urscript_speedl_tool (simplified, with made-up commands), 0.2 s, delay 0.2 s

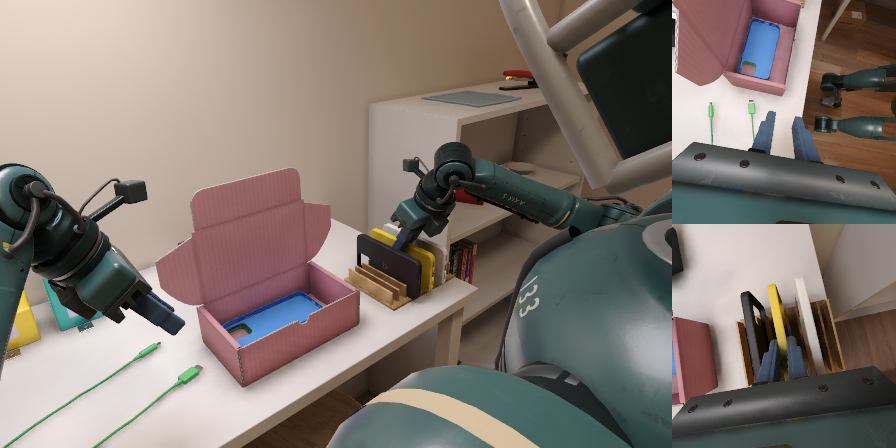R 122 402 780, -31 87 38, 77 0 63, 10. L -209 319 440, 42 84 34, 63 -1 -77, 24. Base. Camera 485, -1 42 91, 100 2 0

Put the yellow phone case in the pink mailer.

right: speedl(in_tool([0.067, -0.001, -0.168, 0.00, -0.01, 0.00]), a=5)
right: rq_move(237)
left: speedl(in_tool([0.000, 0.000, 0.000, 0.00, 0.00, 0.00]), a=5)
left: rq_move(198)
set_base([0.000, 0.000, 0.00])
